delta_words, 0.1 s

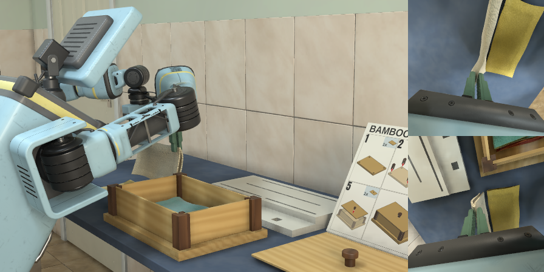R -91 343 1796, 6 100 3, -82 7 -57, 6. L -207 343 1960, 7 100 4, -82 8 -57, 7. Base. Camera 503, 0 17 99, 100 2 0

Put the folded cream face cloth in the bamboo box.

R left 5 up 29 near 22 tipaway 0 open 1 L left 5 up 28 near 22 tipaway 0 open 1 B500500500
